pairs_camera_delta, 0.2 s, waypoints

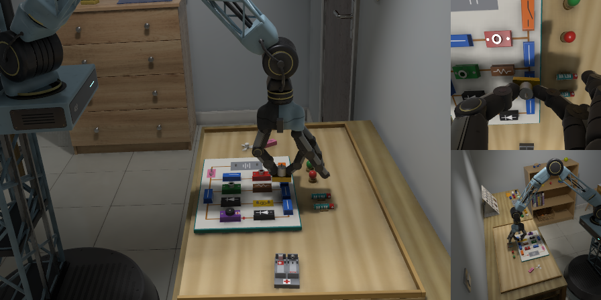R 140 41 1296, 6 90 43, 99 0 -14, 18, tips 0 -21 175, 30 96 176, 0 20 177, -30 105 172. Base. Camera 708, -6 -90 -43

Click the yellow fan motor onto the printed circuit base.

position x=-35 y=+20 z=-24 rotation rx=-0.2 ry=-3.2 rz=-1.5 grip=-15 thumb thumb_x=+0 thumb_y=+11 thumb_z=-4 index index_x=+0 index_y=+0 index_z=+0 middle middle_x=+0 middle_y=-17 middle_z=-6 ring ring_x=+0 ring_y=+3 ring_z=-2 | base forward=+0 left=+0 turn_left=+0.0
